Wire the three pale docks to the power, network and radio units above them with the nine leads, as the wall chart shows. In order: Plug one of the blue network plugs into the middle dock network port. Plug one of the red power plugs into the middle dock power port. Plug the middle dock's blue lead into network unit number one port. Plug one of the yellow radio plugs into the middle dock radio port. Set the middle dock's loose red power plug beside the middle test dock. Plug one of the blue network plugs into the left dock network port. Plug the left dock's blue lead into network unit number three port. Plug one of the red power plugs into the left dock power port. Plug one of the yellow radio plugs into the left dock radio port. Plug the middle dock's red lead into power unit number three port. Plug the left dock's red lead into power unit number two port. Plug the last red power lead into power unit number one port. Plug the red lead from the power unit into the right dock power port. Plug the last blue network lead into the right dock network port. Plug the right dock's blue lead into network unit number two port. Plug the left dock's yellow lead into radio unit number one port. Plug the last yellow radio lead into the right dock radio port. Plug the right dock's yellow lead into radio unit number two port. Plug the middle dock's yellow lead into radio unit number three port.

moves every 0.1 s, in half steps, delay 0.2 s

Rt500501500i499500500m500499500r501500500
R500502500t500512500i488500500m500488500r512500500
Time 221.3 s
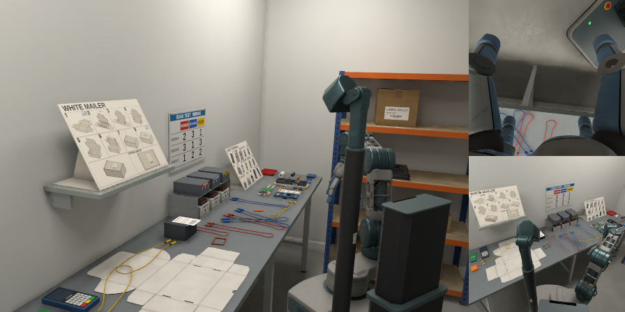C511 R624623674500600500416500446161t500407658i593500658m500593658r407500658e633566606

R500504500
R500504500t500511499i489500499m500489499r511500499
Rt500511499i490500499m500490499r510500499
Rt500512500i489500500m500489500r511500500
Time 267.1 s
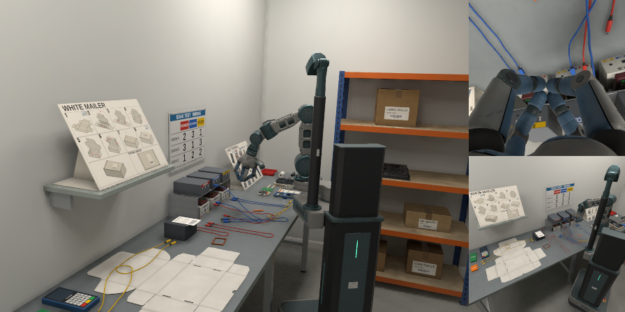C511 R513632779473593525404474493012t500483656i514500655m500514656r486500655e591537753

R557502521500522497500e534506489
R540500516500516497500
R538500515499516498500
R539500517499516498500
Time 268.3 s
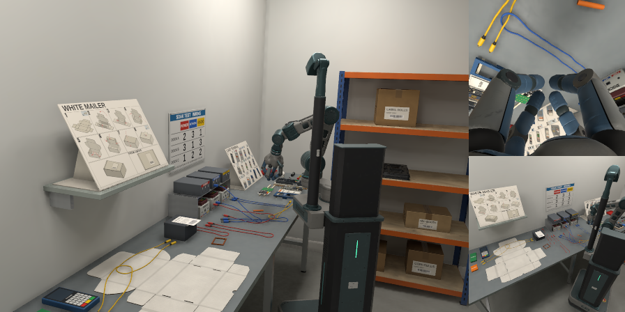C511 R553632795490593534413475543017t500482657i518500657m500518657r482500658e621539769

R620510545499548498500e570496516
R605530541499550498500e540492501
R587556534499552498500e503488493
R559578524499548498500
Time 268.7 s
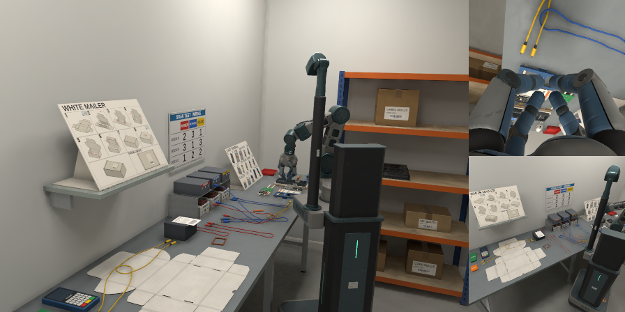C511 R578634805501594535433475570017t500482657i518500657m500518657r482500658e637539776

R532588514500542500500
R516580506498532501500e425508509
R508562501498522501500
R503534500498512501500
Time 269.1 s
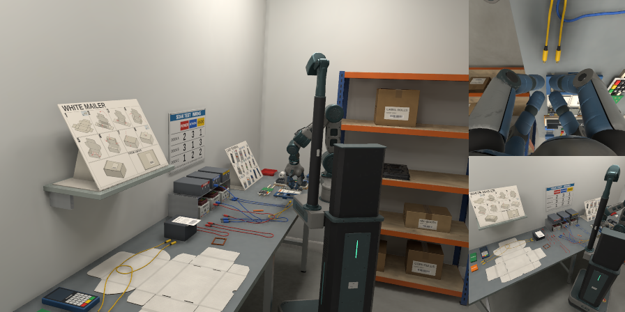C511 R590651809513594532460476588017t500482657i518500657m500518657r482500658e630537775

R500512500
hold
hold
R497514495491500504500
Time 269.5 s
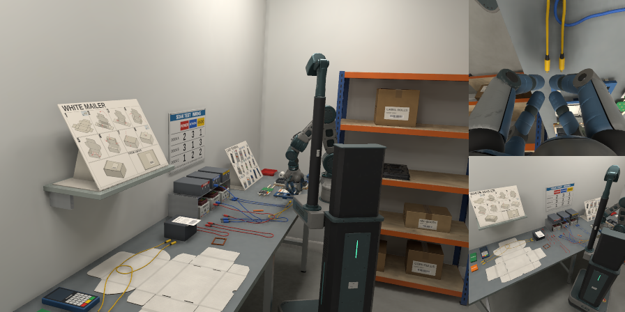C511 R591657809516594530467476591017t500482657i518500657m500518657r482500658e621539777

R493532490483500510500e502510513
R492544489475500513500e501516522
R494544485473500514500e498518526
R492538489479500512500e499516523
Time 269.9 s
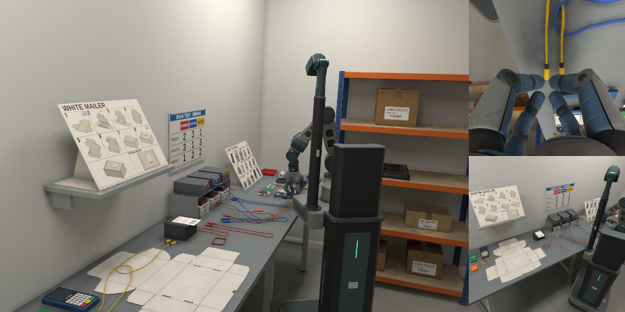C511 R589662808511597522468483593017t500482657i518500657m500518657r482500658e621540778

R494530492485500510500e498516518
R499522496492500506500e498514514
R500518500e494512509
R500518500e489510508
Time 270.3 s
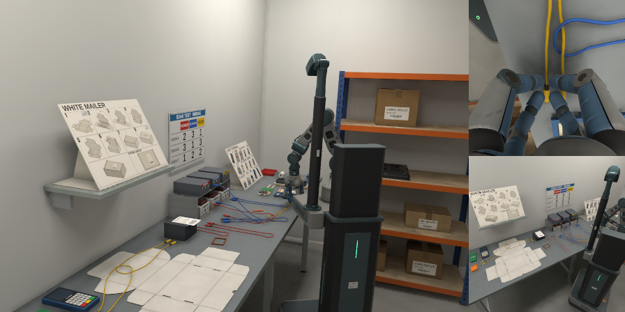C511 R588670805504600509469493595017t500482657i518500657m500518657r482500658e620543782

R498518501e489510505
Re495506503
R500506500i501500501
hold
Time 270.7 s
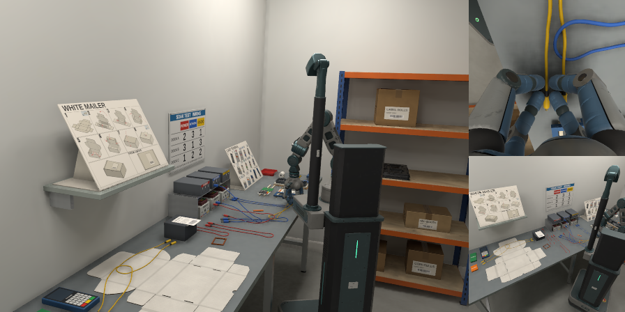C511 R588673805504600508469494595016t500483657i518500657m500518657r482500658e618545784

Rt500498501
Ri502500501
hold
R500502500t500497501
R500496500t500503501i497500501m500495500r505500500
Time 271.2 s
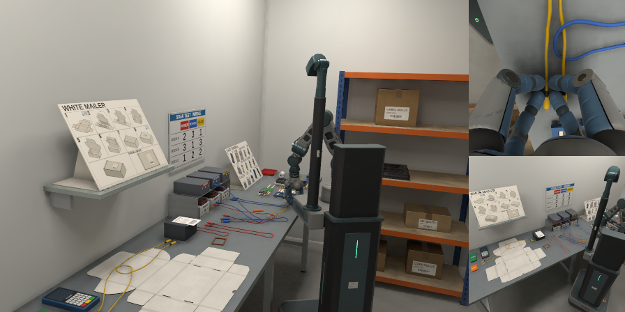C511 R588673805504600508469494595016t500483657i517500657m500518657r482500658e618545784

hold
Rt500505500i495500500m500495500r506500500
Rt500506500i494500500m500495500r506500500
Rt500506500i494500500m500495500r506500500
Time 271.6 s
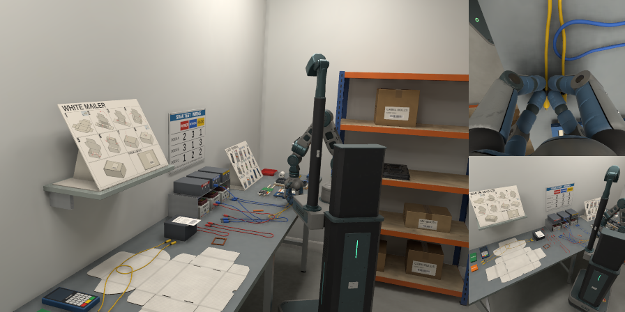C511 R588672805504600508469494595010t500485658i515500658m500514657r486500658e618545783

Rt500506500i494500500m500495500r506500500
Rt500506499i493500499m500494499r506500499
Rt500517490i476500485m500477486r524500485
Rt500531478i457500465m500458466r543500464
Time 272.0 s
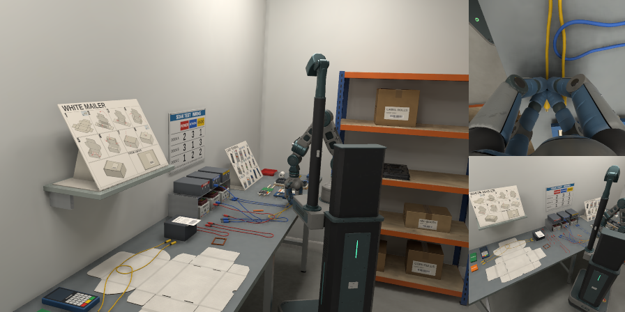C511 R588672805504600508469494595003t500489659i512500659m500511659r489500659e618545783

Rt500540466i448500444m500449446r552500444
Rt500538468i449500446r552500445
hold
Rm500450447
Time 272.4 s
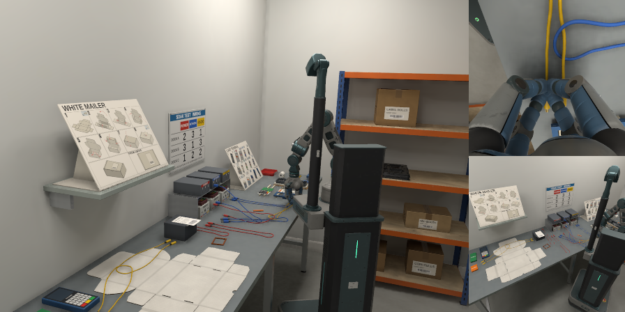C511 R588672805504600508469494595000t500492658i509500658m500509658r492500658e618545783

R500496500
R500486500
R499474498
R498466497
R498468497
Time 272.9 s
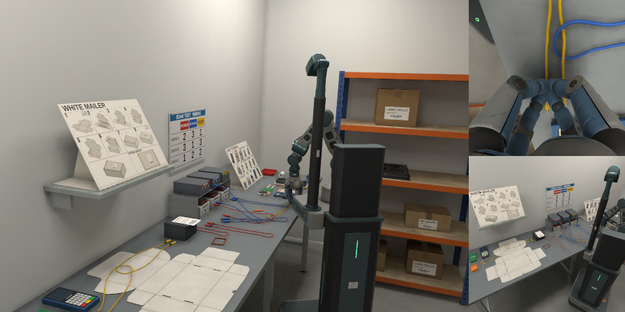C511 R588671805504600508469494595000t500492658i509500658m500509658r492500658e619545783

R499482498
R500494500
hold
hold
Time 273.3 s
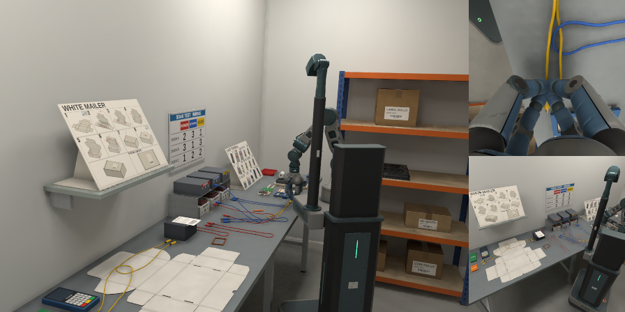C511 R588665804504600508469493595000t500492658i509500658m500509658r492500658e624542781

R492480503500496500500
R482456505500492500500
R471434508500488500500
R465422510499486498500
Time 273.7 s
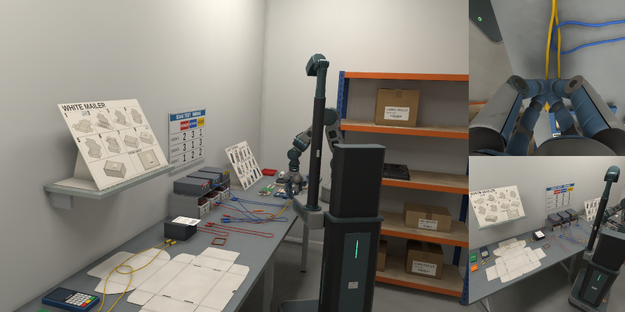C511 R586662805503600508467493594000t500492658i509500658m500509658r492500658e625542780

R455416510499482498500
R445418505500478500500
R432424497500472500500
R421432489500468500500
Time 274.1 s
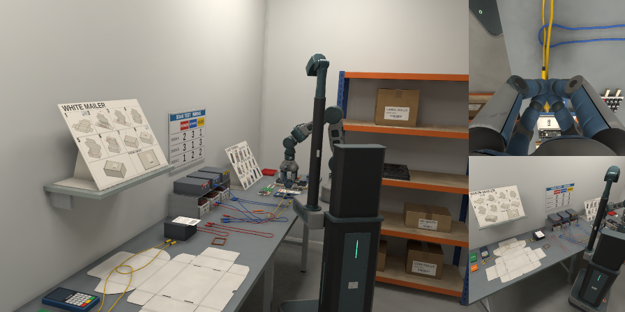C511 R578645807503600508456494590000t500492658i509500658m500509658r492500658e631539778

R412440483499464498500
R407444480500464497500
R409448479502464499500
R411452477500464500500
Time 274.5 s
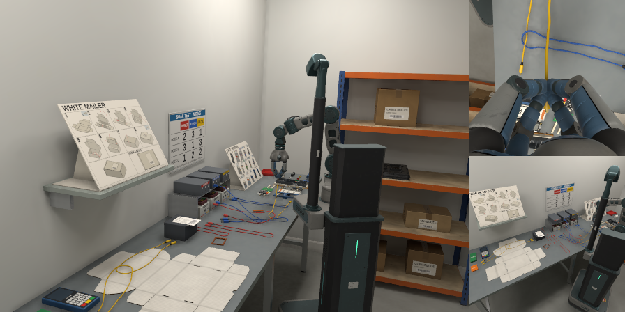C511 R561631804501600508436494577000t500492658i509500658m500509658r492500658e626539778

R418460477500464500500
R421472475500464500500
R428482470500464500500
R433488471498464501500
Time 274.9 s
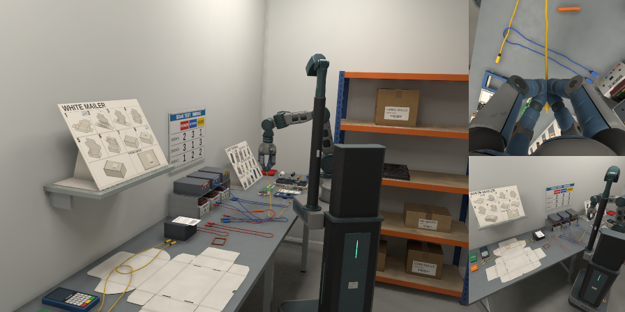C511 R543621799499600508418495557000t500492658i509500658m500508658r492500658e613540778

R438492471498464501500
R439496469501464502500
R438498468501466502500
R439500469500466500500
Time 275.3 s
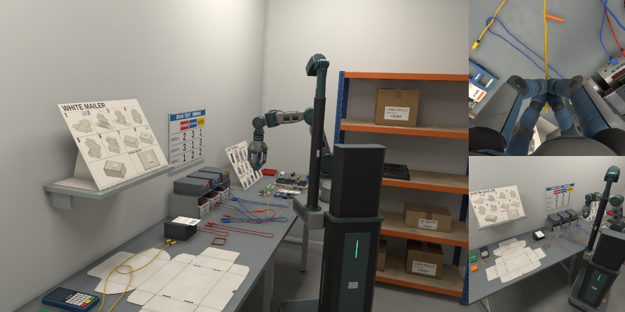C511 R529619793497600507406495533000t500492658i509500658m500508658r492500658e602542777

R440504471498464501500
R442508473498464501500
R443520474500464500500
R443534479500464500500
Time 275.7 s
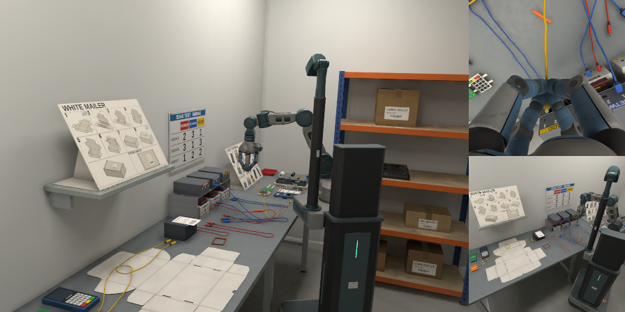C511 R516619786495600505400495508000t500492658i509500658m500508658r492500658e591545776

R445554485500464500500e447534501
R450568489497466500500
R455580492497468500500
R460586496498472501500
